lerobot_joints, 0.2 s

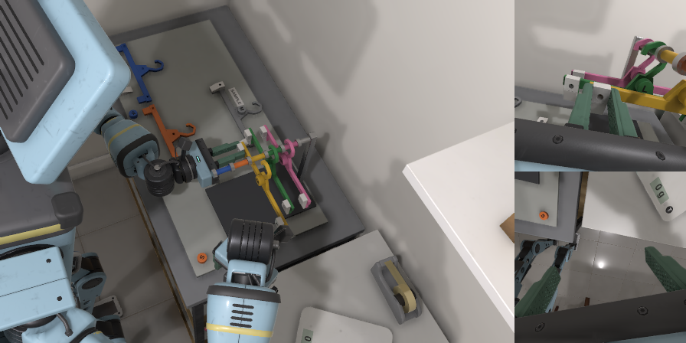R joints 91 64 -62 124 94 -106 34, 376 -301 1081, 0 1 -100, 43 -91 -1, 110. L joints 49 20 -74 104 -50 -74 85, 529 53 966, 100 1 0, 1 -100 -1, 21. Torso joints 487. Base. Camera 188 -583 2072, 28 43 -86, 90 -42 8
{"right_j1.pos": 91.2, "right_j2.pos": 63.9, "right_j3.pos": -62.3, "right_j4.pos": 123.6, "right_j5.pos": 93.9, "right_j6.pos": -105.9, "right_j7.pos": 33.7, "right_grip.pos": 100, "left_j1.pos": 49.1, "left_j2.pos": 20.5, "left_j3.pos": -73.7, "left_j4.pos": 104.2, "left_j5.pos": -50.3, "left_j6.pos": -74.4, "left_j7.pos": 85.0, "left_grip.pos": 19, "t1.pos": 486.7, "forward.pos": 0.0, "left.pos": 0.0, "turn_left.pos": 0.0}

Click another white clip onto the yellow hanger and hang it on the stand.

{"right_j1.pos": 91.2, "right_j2.pos": 63.8, "right_j3.pos": -62.3, "right_j4.pos": 123.6, "right_j5.pos": 93.9, "right_j6.pos": -105.9, "right_j7.pos": 33.8, "right_grip.pos": 100, "left_j1.pos": 48.9, "left_j2.pos": 21.5, "left_j3.pos": -73.3, "left_j4.pos": 105.1, "left_j5.pos": -50.1, "left_j6.pos": -74.1, "left_j7.pos": 85.4, "left_grip.pos": 0, "t1.pos": 486.7, "forward.pos": 0.0, "left.pos": 0.1, "turn_left.pos": 0.0}
